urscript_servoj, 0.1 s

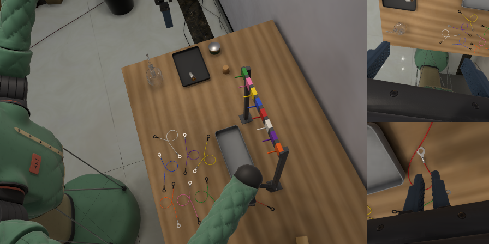R joints 108 40 -123 95 -74 71 47, 817 -248 852, -8 0 -100, 0 -100 0, 13. L joints 144 40 -118 95 -51 98 -132, 706 222 1355, 0 0 -100, 0 -100 0, 110. Torso joints 586. Camera 722 -570 2136, -4 46 -89, 97 -18 -14
servoj([1.8835, 0.7067, -2.1554, 1.6593, -1.2933, 1.2343, 0.8181]) # right
rq_move(225) # right
servoj([2.5154, 0.6997, -2.0511, 1.6572, -0.8816, 1.7037, -2.3111]) # left
rq_move(0) # left
set_torso([0.586])

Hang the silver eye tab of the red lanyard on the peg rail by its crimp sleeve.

servoj([1.8565, 0.6941, -2.1563, 1.6395, -1.3035, 1.2177, 0.8107]) # right
